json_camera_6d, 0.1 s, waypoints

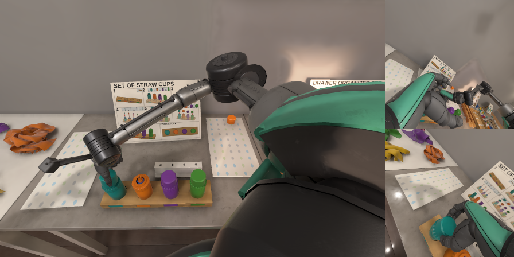R -275 155 513, -7 84 54, -51 -49 70, 42, tips 17 18 124, 23 75 125, 6 74 125, -10 43 55, -22 42 51. L -431 82 248, 99 -4 14, 14 67 -73, 82, tips 15 2 124, 21 -95 125, 4 -95 125, -12 -96 122, -27 -93 108. Base. Head -44 42. Camera 612, 1 -73 -68
{"right": {"position": [-0.275, 0.155, 0.513], "rotation": [-0.858, 0.229, -0.460, -0.510, -0.495, 0.704], "gripper": 0.042, "thumb": [0.017, 0.018, 0.124], "index": [0.023, 0.075, 0.125], "middle": [0.006, 0.074, 0.125], "ring": [-0.010, 0.043, 0.055], "little": [-0.022, 0.042, 0.051]}, "left": {"position": [-0.431, 0.082, 0.248], "rotation": [0.066, -0.745, -0.663, 0.135, 0.665, -0.734], "gripper": 0.082, "thumb": [0.015, 0.002, 0.124], "index": [0.021, -0.095, 0.125], "middle": [0.004, -0.095, 0.125], "ring": [-0.012, -0.096, 0.122], "little": [-0.027, -0.093, 0.108]}, "base": [0.000, 0.000, 0.000], "head": [-0.773, 0.741]}

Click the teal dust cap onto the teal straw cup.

{"right": {"position": [-0.277, 0.158, 0.512], "rotation": [-0.859, 0.247, -0.448, -0.508, -0.512, 0.692], "gripper": 0.028, "thumb": [0.020, 0.053, 0.113], "index": [0.022, 0.055, 0.120], "middle": [0.006, 0.057, 0.119], "ring": [-0.010, 0.041, 0.056], "little": [-0.021, 0.042, 0.051]}, "left": {"position": [-0.432, 0.082, 0.248], "rotation": [0.068, -0.744, -0.665, 0.134, 0.667, -0.732], "gripper": 0.082, "thumb": [0.015, 0.002, 0.124], "index": [0.021, -0.095, 0.125], "middle": [0.004, -0.096, 0.125], "ring": [-0.012, -0.095, 0.122], "little": [-0.028, -0.097, 0.106]}, "base": [0.000, 0.000, 0.001], "head": [-0.756, 0.741]}
